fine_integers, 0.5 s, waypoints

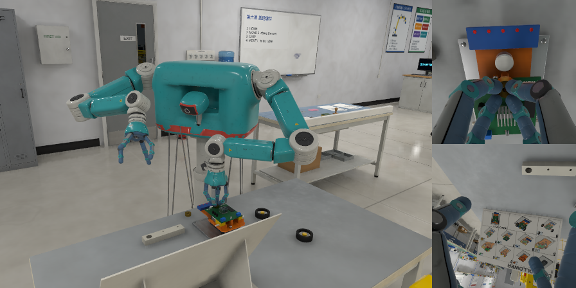R 428 -82 1118, 55 28 -79, -17 96 23, 96, tips 0 -55 123, 96 0 109, 0 55 123, -93 0 112. L 300 166 947, -1 1 -100, -99 -15 1, 11, tips 0 12 123, 12 0 123, 0 -13 123, -12 0 123. Base. Camera 1285 545 1498, -89 -35 -30, -37 93 2
42785,-8196,111840,-1234,25123,3584,9571,0,-5452,12334,9630,0,10851,0,5459,12343,-9271,0,11162,30045,16572,94716,-23772,20533,264,1135,0,1200,12290,1191,0,12255,0,-1275,12294,-1222,0,12291,0,0,0

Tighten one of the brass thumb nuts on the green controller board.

42861,-8179,111817,-1235,25119,3582,9650,0,-5483,12328,9560,0,10860,0,5511,12324,-9670,0,10777,30010,16683,94035,-11745,29241,228,1333,0,1400,12390,1392,0,12454,0,-1275,12289,-1255,0,12366,1,1,0
